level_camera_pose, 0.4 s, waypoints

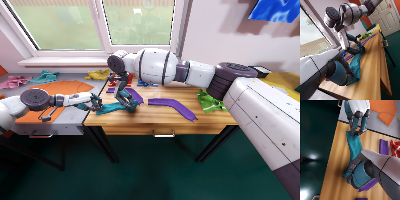R -112 422 423, 55 81 -23, -74 59 31, 2, tips 22 47 152, 30 69 153, 6 69 153. L -312 442 415, 34 91 25, -75 42 -51, 0, tips 18 -52 152, 30 -60 154, 6 -64 153. Base. Head 0 42. Camera 1224, 0 67 74, 100 0 0
R472606356555581477426559531002t500500500i500500500m500500500 L422610354534591525425542449000t500500500i500500500m500500500 B500500500 E500500

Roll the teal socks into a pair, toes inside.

R470607356565571473435571527000t501506498i500496499 L422611354534591525425542449000t505489496i499507497m500501500
